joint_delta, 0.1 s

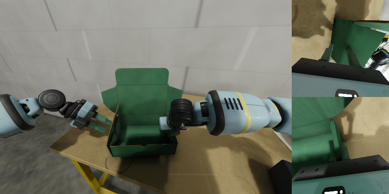R joints 134 31 -104 108 -112 73 -101, 582 -110 806, 45 1 -89, 5 -100 1, 9. L joints 120 56 -85 99 126 -59 34, 548 172 864, 3 -75 -66, 2 -66 75, 45. Torso joints 273. Base. Camera 243 0 1197, 86 0 -52, 0 -100 0

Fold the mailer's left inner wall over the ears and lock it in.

R500499499501498498495491 L559460455510451495582499 T499 B500500500
